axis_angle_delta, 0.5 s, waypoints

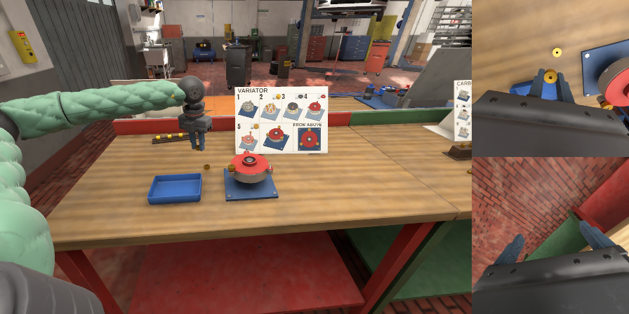R 660 -559 224, 0 0 -100, 0 100 0, 110. L 652 518 116, 0 -1 -100, 14 -99 1, 24. Head 31 32. Camera 136 45 503, 72 43 -54, 51 -86 0

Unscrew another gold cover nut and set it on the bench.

right position: 0.0 0.1 0.0; rotation: 0.33 0.57 0.75 0.1
left position: -2.0 3.6 -9.6; rotation: 0.01 0.00 -1.00 38.0; gripper: 0.0
head: -0.1 0.0
